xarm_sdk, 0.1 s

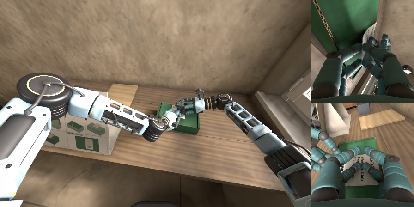R 569 -131 95, 15 93 -33, 96 -22 -20, 4, tips 19 -10 131, 19 10 131, -19 7 130, -19 -9 131. L 505 -105 92, 68 -50 -53, 54 -16 83, 0, tips 18 6 130, 19 -6 130, -19 -6 130, -19 6 130. Base. Head 0 45. Camera 133 -1 561, 71 0 -71, 0 -100 0
right.set_servo_cartesian([569.4, -130.7, 94.6, -148.8, -67.5, 47.8])
right.set_gripper_position(30)
right.move_thumb(18.7, -10.3, 131.2)
right.move_index(18.6, 9.9, 131.4)
right.move_middle(-18.6, 7.3, 129.8)
right.move_ring(-18.6, -9.5, 130.9)
left.set_servo_cartesian([504.9, -104.8, 92.1, 122.8, 9.4, 59.6])
left.set_gripper_position(0)
left.move_thumb(18.3, 5.9, 130.2)
left.move_index(18.6, -5.7, 130.1)
left.move_middle(-18.6, -5.6, 130.4)
left.move_ring(-18.6, 5.8, 130.5)
base.move(0.0, 0.0, 0.0)
head.move(0.0, 45.1)

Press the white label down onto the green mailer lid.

right.set_servo_cartesian([567.4, -130.6, 86.5, -148.1, -66.6, 47.3])
right.set_gripper_position(31)
right.move_thumb(18.7, -9.8, 130.6)
right.move_index(18.6, 10.2, 131.5)
right.move_middle(-18.6, 11.5, 131.8)
right.move_ring(-18.6, -9.8, 131.1)
left.set_servo_cartesian([506.7, -105.4, 95.7, 122.9, 9.3, 59.7])
left.move_thumb(18.3, 6.8, 130.1)
left.move_index(18.6, -6.6, 130.1)
left.move_middle(-18.6, -6.6, 130.3)
left.move_ring(-18.6, 6.7, 130.4)
base.move(0.0, 0.2, 0.0)
